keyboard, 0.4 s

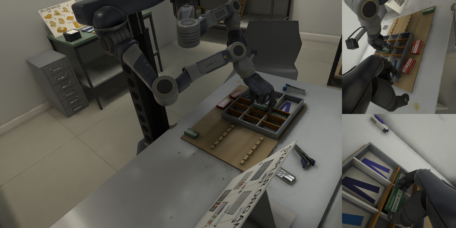R 273 591 752, 0 100 -1, 72 0 -69, 50, tips 15 12 124, 24 78 125, 7 78 125, -10 42 56, -22 42 51. L 214 516 1004, 0 100 0, -2 0 100, 24, tips 15 -20 124, 15 -75 126, 6 -43 75, -10 -40 66, -21 -39 60. Base. Camera 1397, -10 61 79, 99 16 0

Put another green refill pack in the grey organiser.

R> f2 w1 z4 thumb 0 -15 1 index 1 8 0 middle 0 9 1 L> x1
